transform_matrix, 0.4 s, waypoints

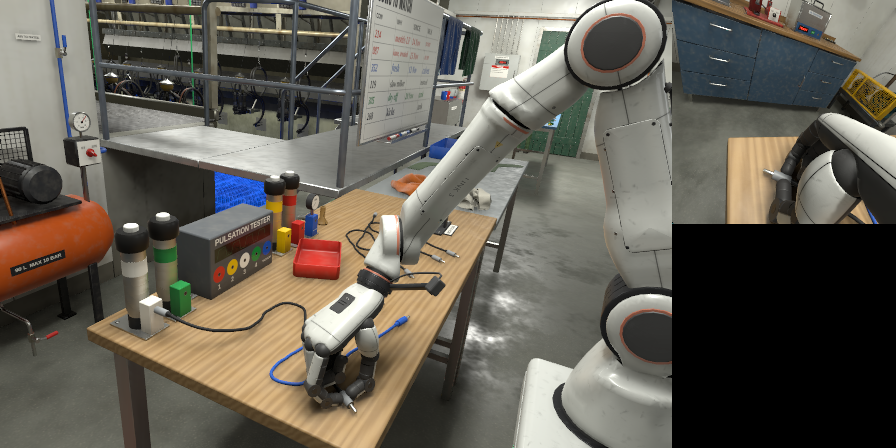R 448 113 -4, -19 14 -97, 57 82 1, 0, tips 25 52 153, 26 79 155, 9 62 101, -14 57 90, -30 56 81. Base. Camera 233 664 531, 39 -85 -35, -89 -44 8
matrix: -0.799 0.572 -0.186 0.448 0.554 0.820 0.141 0.113 0.234 0.010 -0.972 -0.004; gripper: 0.000; thumb: 0.025 0.052 0.153; index: 0.026 0.079 0.155; middle: 0.009 0.062 0.101; ring: -0.014 0.057 0.090; little: -0.030 0.056 0.081
base: 0.000 0.000 0.000

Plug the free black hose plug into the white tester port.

matrix: -0.799 0.572 -0.186 0.449 0.554 0.820 0.141 0.113 0.233 0.010 -0.972 0.041; thumb: 0.026 0.064 0.148; index: 0.029 0.066 0.148; middle: 0.009 0.062 0.094; ring: -0.014 0.058 0.083; little: -0.030 0.058 0.075
